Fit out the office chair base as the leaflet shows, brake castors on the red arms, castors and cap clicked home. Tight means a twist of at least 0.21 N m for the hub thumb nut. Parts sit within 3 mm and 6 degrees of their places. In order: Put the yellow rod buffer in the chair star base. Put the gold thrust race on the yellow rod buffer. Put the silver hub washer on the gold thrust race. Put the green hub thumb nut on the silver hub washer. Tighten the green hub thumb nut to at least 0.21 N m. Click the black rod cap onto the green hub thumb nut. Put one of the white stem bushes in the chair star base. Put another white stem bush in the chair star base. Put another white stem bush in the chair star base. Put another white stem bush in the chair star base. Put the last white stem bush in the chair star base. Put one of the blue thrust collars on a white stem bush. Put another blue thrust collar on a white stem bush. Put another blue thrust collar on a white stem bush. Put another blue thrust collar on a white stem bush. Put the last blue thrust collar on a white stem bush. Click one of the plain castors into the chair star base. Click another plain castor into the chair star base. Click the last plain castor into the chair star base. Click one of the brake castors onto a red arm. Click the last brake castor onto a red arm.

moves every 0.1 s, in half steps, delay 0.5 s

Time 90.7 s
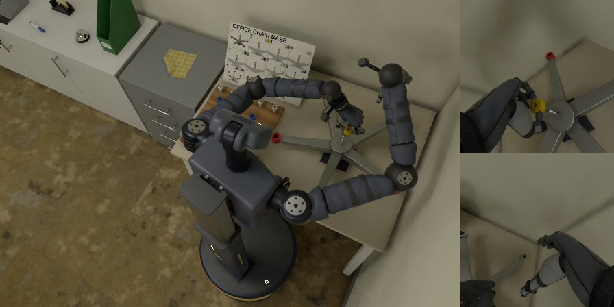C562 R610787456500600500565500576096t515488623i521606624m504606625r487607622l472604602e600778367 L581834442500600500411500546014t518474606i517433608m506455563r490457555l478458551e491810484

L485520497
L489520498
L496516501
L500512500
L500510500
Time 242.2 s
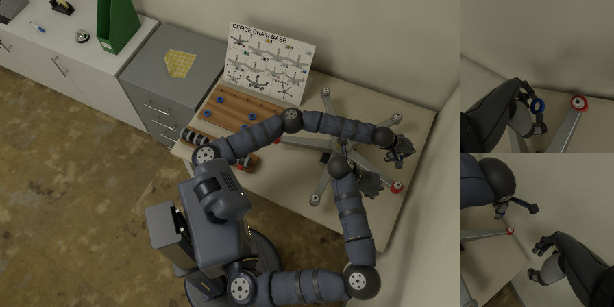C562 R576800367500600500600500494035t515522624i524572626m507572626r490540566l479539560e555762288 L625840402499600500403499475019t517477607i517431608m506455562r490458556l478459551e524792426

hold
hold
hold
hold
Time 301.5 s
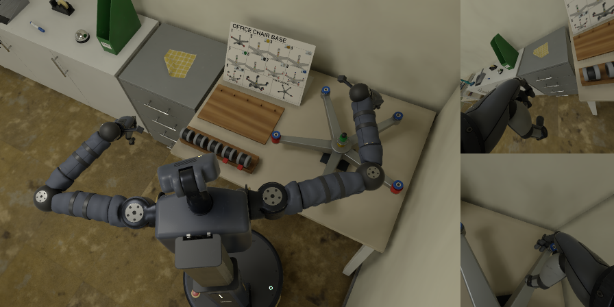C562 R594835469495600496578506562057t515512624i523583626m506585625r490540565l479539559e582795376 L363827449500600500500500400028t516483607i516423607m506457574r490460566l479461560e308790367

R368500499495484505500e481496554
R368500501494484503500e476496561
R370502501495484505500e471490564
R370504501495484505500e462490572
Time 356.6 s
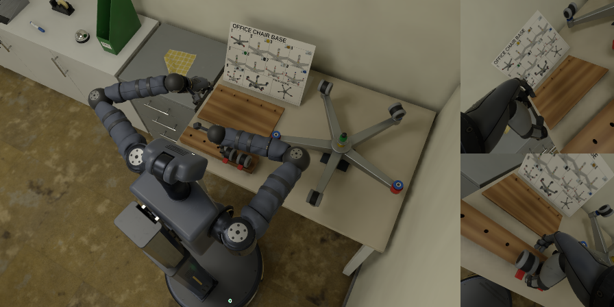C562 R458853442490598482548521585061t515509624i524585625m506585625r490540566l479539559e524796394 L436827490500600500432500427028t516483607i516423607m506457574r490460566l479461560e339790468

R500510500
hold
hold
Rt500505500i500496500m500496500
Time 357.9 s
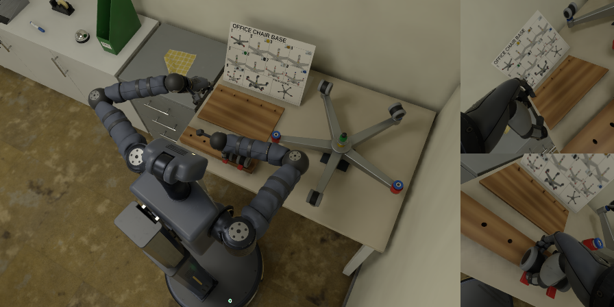C562 R458865442490598482548521585049t515515625i524578626m506579626r490540566l479539559e523802394 L436827490500600500432500427028t516483607i516423607m506457574r490460566l479461560e339790468

R500450500r500500497l500500498
R506440501t504548480r500500497l500500498
R516434501
R541424505498498500500
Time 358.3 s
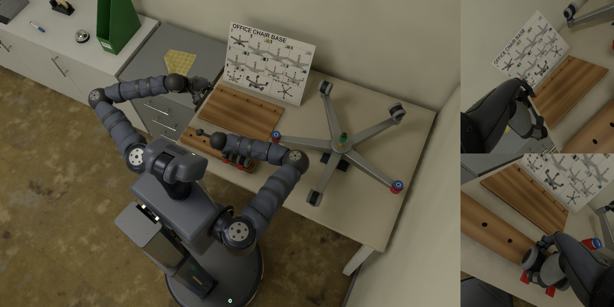C562 R458863442490598482548521585046t516517624i524578626m505579626r490540562l479539556e524800394 L436827490500600500432500427028t516483607i516423607m506457574r490460566l479461560e339790468

R568418506r500501498l500501498
R589422508
R599430511498498500500e551474444
R606438512r499501499l500501499e549484443
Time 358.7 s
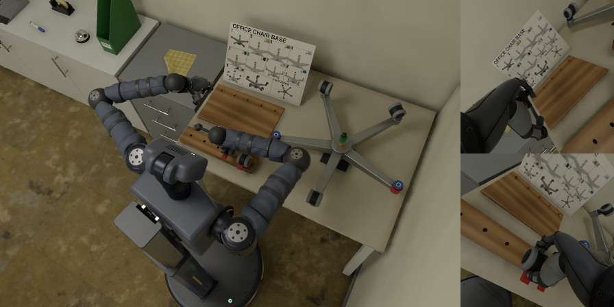C562 R459851442490598482548521585046t515517624i523578626m505579626r490540559l479540553e525794393 L436827490500600500432500427028t516483607i516423607m506457574r490460566l479461560e339790468

R610446513498498500500
R614456512
R614468512r500502499l500501500
R603490510500498500500
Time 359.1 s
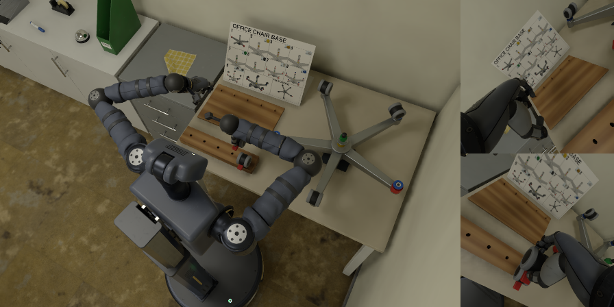C562 R477835444490598481547522586046t515517624i523578626m505579626r491541557l479541551e535786383 L436827490500600500432500427028t516483607i516423607m506457574r490460566l479461560e339790468

R585510507498498500500
R552522505
R523522504
R506514501
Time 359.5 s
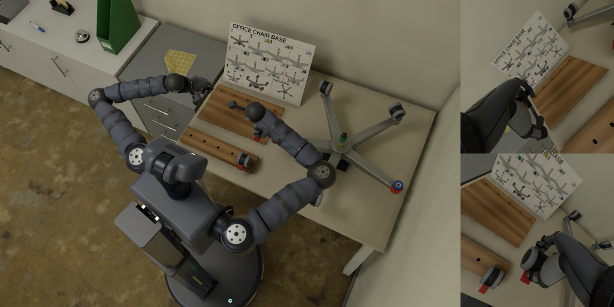C562 R500825446489597480546523586046t515517624i523578626m505579626r490542556l478542551e543784371 L436827490500600500432500427028t516483607i516423607m506457574r490460566l479461560e339790468

hold
hold
hold
R491504506
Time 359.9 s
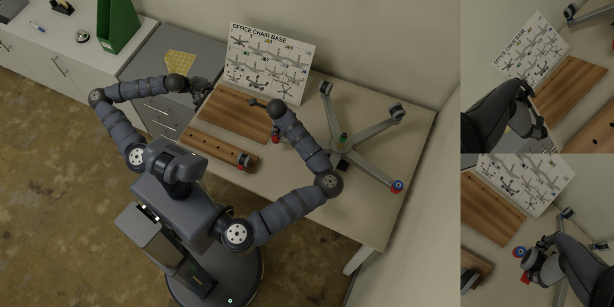C562 R513829447489597478545524586046t515517624i523578626m505579626r490543556l478542551e547787366 L436827490500600500432500427028t516483607i516423607m506457574r490460566l479461560e339790468

R483508509
R476512514
R474514515
R479518510
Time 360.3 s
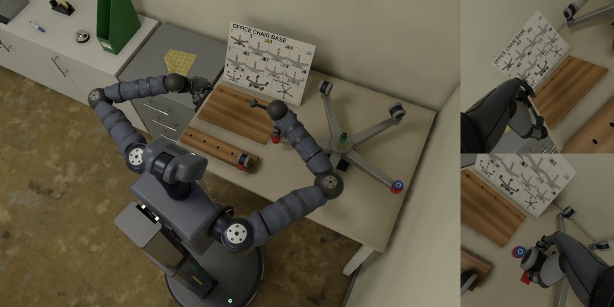C562 R513829447489597479545524586046t515517624i523578626m505579626r490543556l478542551e547787366 L436827490500600500432500427028t516483607i516423607m506457574r490460566l479461560e339790468

R491518504
R498516500
R500510500
R500506500
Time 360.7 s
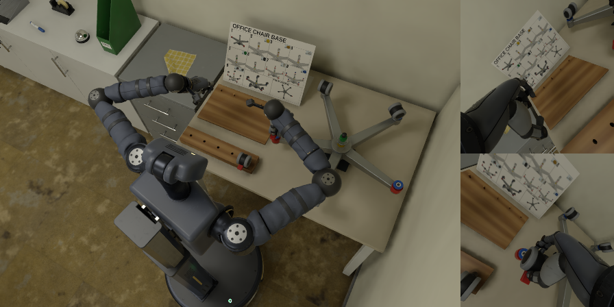C562 R509832450489597479545524586046t515517624i523578626m505579626r490543556l478542551e545788370 L436827490500600500432500427028t516483607i516423607m506457574r490460566l479461560e339790468

hold
hold
hold
R500508500
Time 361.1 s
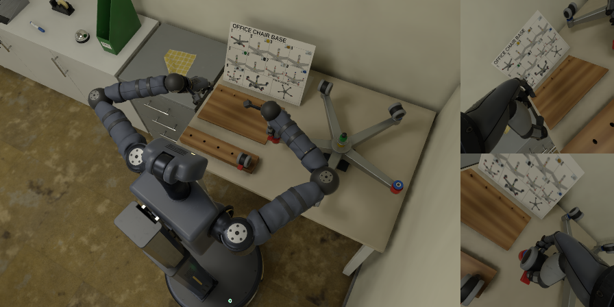C562 R508835451489597479545524586046t515517624i523578626m505579626r490543556l478542551e544789371 L436827490500600500432500427028t516483607i516423607m506457574r490460566l479461560e339790468

R500516500
R500524500
R500526500
R500524500
R498522500
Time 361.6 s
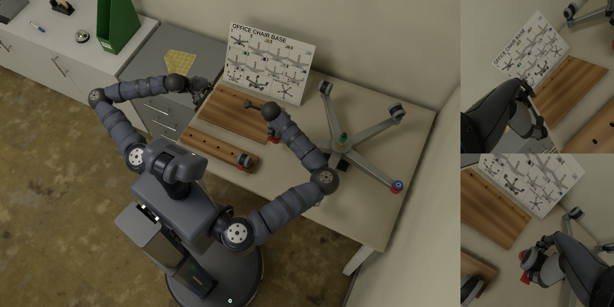C562 R508837451489597478545524586046t515517624i523578626m505579626r490543556l478542551e544790371 L436827490500600500432500427028t516483607i516423607m506457574r490460566l479461560e339790468

R498524500
R498530500
R500536500
R500538500
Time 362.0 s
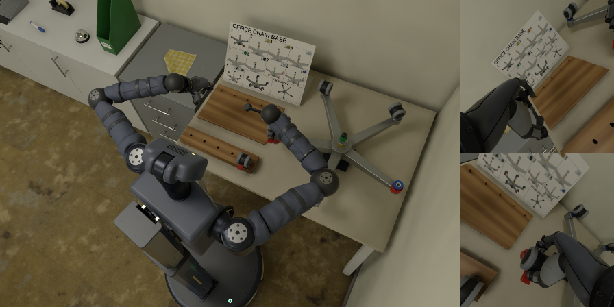C562 R508841451489597479545524586046t514517624i523577626m505579626r490543556l478542551e545792371 L436827490500600500432500427028t516483607i516423607m506457574r490460566l479461560e339790468

R498538498
hold
hold
R498526498
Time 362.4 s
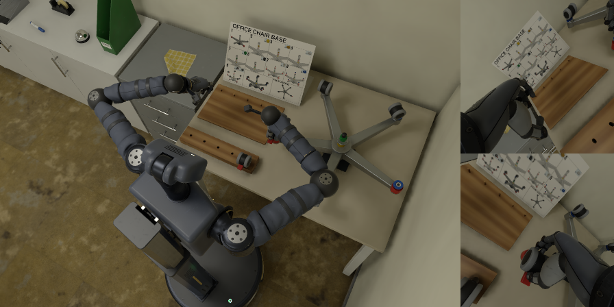C562 R508842451490597480546523586046t514514624i523575625m504577624r490543556l478542551e545793371 L436827489500600500432500427028t516483607i516423607m506457574r490460566l479461560e339790468

R497514496
R497502496
R498494498
R498492498
hold
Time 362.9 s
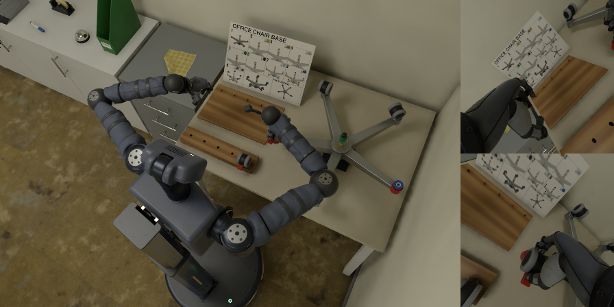C562 R508842451489597479546523586046t514514624i523574625m504576624r490543556l478542551e544793371 L436827489500600500432500427028t516483607i516423607m506457574r490460566l479461560e339790468

hold
hold
Rt502527494i499486497m501486496
Rt500499500i500499500m500499500
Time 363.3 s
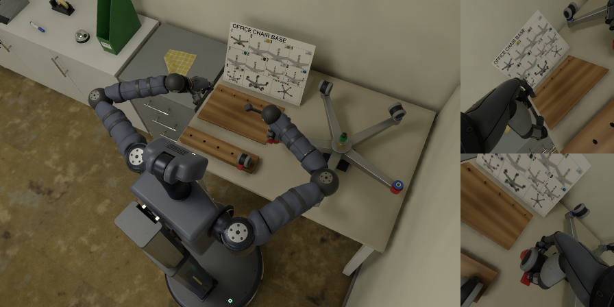C562 R508841451489597478545525586046t514516624i523576626m504578625r490543556l478542551e544793371 L436827490500600500432500427028t516483607i516423607m506457574r490460566l479461560e339790468

Rt500498500i500501500m500501500
Rt500497500i500502500m500503500
Rt500497500i500503500m500503500
R498500498500500498500t500492500i500507500m500508500r500499502l500499501
Rt501494500i500509500m501508500r500496503l501498505
Rt501497500i500505500m501505500r500499505l500499503
R502502500i500500499m502499499r500499504l501498505
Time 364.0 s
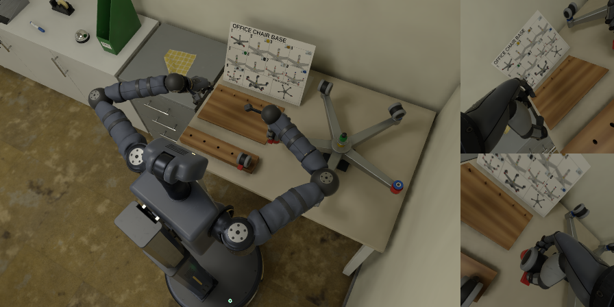C562 R508841451489597479545524586050t514513624i523578626m504580626r490543556l478542551e545792371 L436827490500600500432500427028t516483607i516423607m506457574r490460566l479461560e339790468

Rt501501500r500501505l500499504
Rm501497500r500499505
Rt500501500l500500502
Rr500500502l501500502
